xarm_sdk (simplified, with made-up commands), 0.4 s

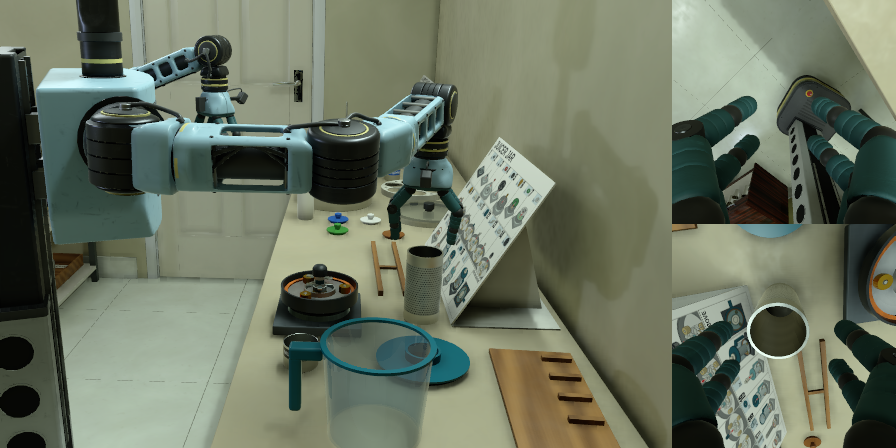R 557 -133 163, -1 0 -100, -87 49 1, 79, tips 19 -48 131, 19 48 131, -19 48 131, -19 -48 131. L 289 392 215, 0 0 -100, 47 -88 0, 42, tips 18 29 131, 19 -29 131, -19 -29 131, -19 29 131. Base. Camera 46 -1102 521, 32 90 -31, 94 -33 2
right.set_servo_cartesian([557.2, -132.9, 163.1, 179.5, -0.1, -119.4])
right.set_gripper_position(601)
right.move_thumb(18.7, -47.6, 131.0)
right.move_index(18.6, 47.6, 131.1)
right.move_middle(-18.6, 47.7, 131.1)
right.move_ring(-18.6, -47.6, 131.2)
left.set_servo_cartesian([289.1, 392.0, 215.0, 179.7, -0.1, 28.2])
left.set_gripper_position(319)
left.move_thumb(18.4, 29.1, 131.1)
left.move_index(18.6, -29.0, 131.3)
left.move_middle(-18.6, -29.4, 130.9)
left.move_ring(-18.6, 29.0, 131.3)
base.move(0.0, 0.0, 0.0)

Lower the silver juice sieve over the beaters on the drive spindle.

right.set_servo_cartesian([560.7, -133.7, 150.2, 180.0, 0.1, -119.4])
right.set_gripper_position(603)
right.move_thumb(18.7, -47.7, 131.0)
right.move_index(18.6, 47.9, 131.1)
right.move_middle(-18.6, 48.5, 131.0)
right.move_ring(-18.6, -47.9, 131.2)
left.set_servo_cartesian([289.1, 391.9, 215.1, 179.7, -0.1, 28.2])
left.set_gripper_position(324)
left.move_thumb(18.4, 29.1, 131.2)
left.move_index(18.6, -29.2, 131.5)
left.move_middle(-18.6, -30.0, 131.3)
base.move(0.1, -0.1, 0.0)
